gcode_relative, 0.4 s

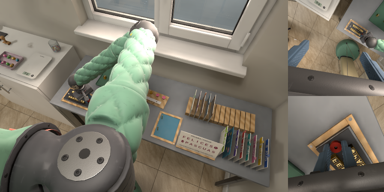R 593 114 798, 0 0 -100, -76 65 0, 24. L 678 426 1415, 0 0 -100, 0 -100 0, 110. Base. Camera 46 -337 1783, 51 7 -85, 7 -100 -4

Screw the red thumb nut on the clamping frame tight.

T1 G91 G1 X0.3 Y-0.2 Z-0.5 A0.1 B0.0 C-45.8 S0.4
T2 G91 G1 X0.1 Y-0.5 Z0.1
